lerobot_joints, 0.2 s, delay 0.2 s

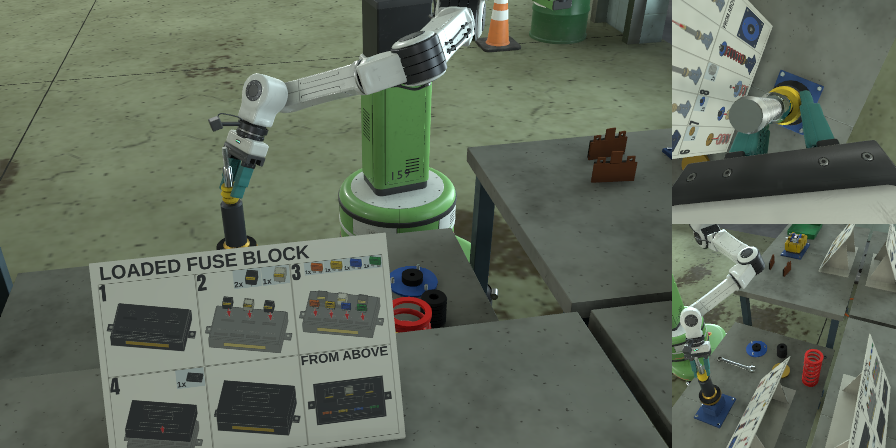R joints 33 95 110 102 120 60 -79, 507 -626 291, 18 -45 -87, -93 -37 0, 36. Torso joints 374. Base. Camera 1956 -813 1079, -82 24 -53, 30 95 -4
{"j1.pos": 33.2, "j2.pos": 94.9, "j3.pos": 110.5, "j4.pos": 102.0, "j5.pos": 120.0, "j6.pos": 60.3, "j7.pos": -79.1, "grip.pos": 39, "t1.pos": 374.4, "forward.pos": 0.0, "left.pos": 0.0, "turn_left.pos": 0.0}

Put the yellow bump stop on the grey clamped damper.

{"j1.pos": 33.2, "j2.pos": 94.7, "j3.pos": 110.6, "j4.pos": 101.9, "j5.pos": 120.2, "j6.pos": 60.2, "j7.pos": -79.2, "grip.pos": 34, "t1.pos": 373.1, "forward.pos": -0.1, "left.pos": 0.2, "turn_left.pos": 0.0}
